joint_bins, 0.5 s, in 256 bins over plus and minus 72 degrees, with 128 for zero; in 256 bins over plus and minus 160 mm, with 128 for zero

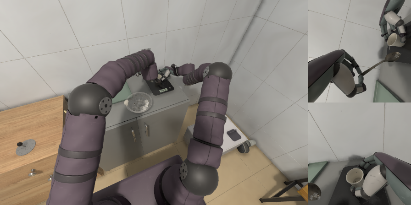R joints 29 46 -4 84 -105 -39 112, 740 -367 46, 18 72 -67, 97 -24 0, 40, tips 15 11 140, 24 67 141, 6 66 140, -9 33 67, -22 32 60. L joints -45 59 -6 62 96 -39 -134, 720 -207 173, 58 36 -73, -74 60 -30, 0, tips 17 -31 121, 17 -50 123, 7 -36 69, -9 -35 60, -22 -34 54. Torso joints 454. Camera 44 -33 693, 58 -25 -77, -39 -92 0

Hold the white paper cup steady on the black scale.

128 128 128 128 128 128 128 84 128 128 128 128 128 128 128 128 128 128 128 128 128 128 128 127 109 125 157 141 113 136 0 128 128 128 128 128 128 128 128 128 128 128 128 128 128 128 127
